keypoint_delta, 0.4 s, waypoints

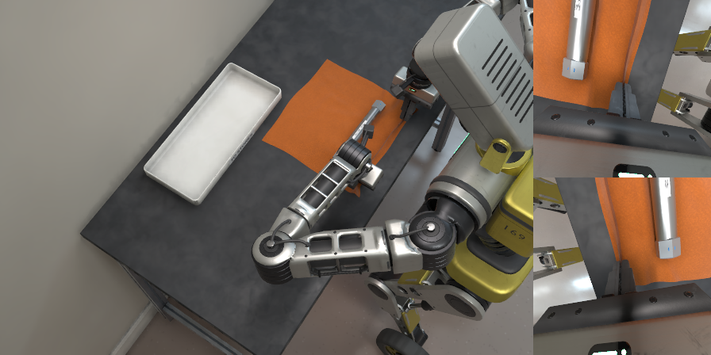R 265 1466 874, -15 97 -21, -82 0 58, 2. L 139 1466 699, 15 97 22, 82 1 -58, 2. Base. Camera 1481, -6 90 43, 100 6 0

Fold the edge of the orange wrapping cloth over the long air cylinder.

R461472533534493477542499471 L460472525543490468537502472 B500500500
